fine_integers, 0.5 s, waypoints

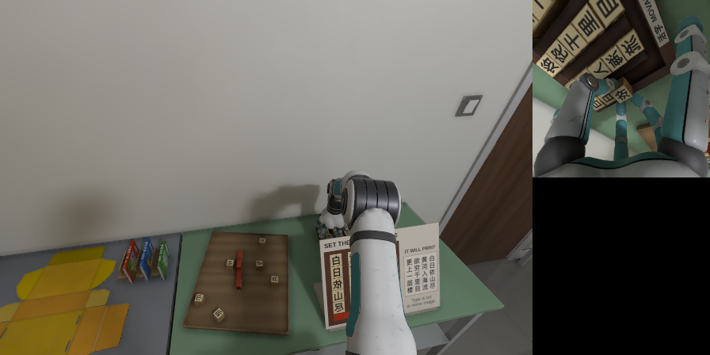R 676 -234 59, 0 0 -100, 11 99 0, 27, tips 0 -21 146, 102 -33 138, 13 18 147, -13 18 147, -102 -33 138. Base. Camera 29 168 876, 80 -16 -58, -20 -98 0
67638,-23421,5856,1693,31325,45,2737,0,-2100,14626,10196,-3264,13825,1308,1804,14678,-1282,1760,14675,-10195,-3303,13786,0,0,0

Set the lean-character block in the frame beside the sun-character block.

67513,-23488,5650,1968,31320,45,1243,0,-1739,14457,10189,-3253,13833,1266,1685,14559,-1250,1467,14572,-10165,-3291,13807,6,-1,0
